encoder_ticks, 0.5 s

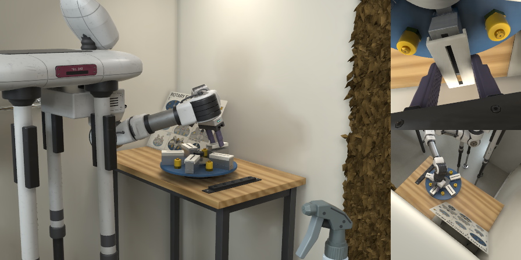R joints 63 108 -84 114 -91 81 58, 752 -51 115, 33 -11 -94, 10 99 -9, 40. Torso joints 591. Base. Camera -824 -1472 595, 70 69 -20, 70 -71 1
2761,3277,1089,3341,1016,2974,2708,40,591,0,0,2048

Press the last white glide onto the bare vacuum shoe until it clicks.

2762,3272,1077,3345,1000,2965,2711,1,591,0,0,2048
